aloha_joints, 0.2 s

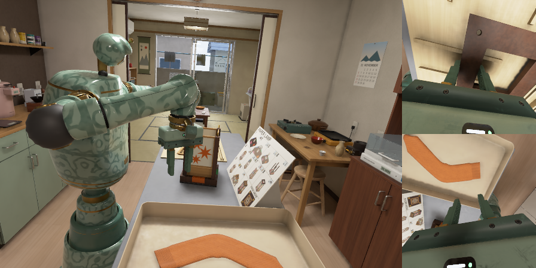R joints 117 75 -95 105 -128 130 43, 420 -418 1120, 0 0 -100, -86 -51 0, 40. L joints 80 76 -95 85 -116 85 74, 414 521 874, -6 -1 -100, 100 0 -6, 39. Torso joints 343. Base. Camera 444 -992 1405, 5 95 -30, 100 -2 7
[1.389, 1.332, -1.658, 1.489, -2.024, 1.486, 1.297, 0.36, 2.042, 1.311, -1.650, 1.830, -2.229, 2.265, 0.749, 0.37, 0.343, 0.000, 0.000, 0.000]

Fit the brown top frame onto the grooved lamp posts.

[1.451, 1.362, -1.636, 1.590, -2.083, 1.590, 1.320, 0.00, 2.042, 1.312, -1.650, 1.830, -2.229, 2.264, 0.748, 0.37, 0.343, 0.000, 0.000, 0.000]
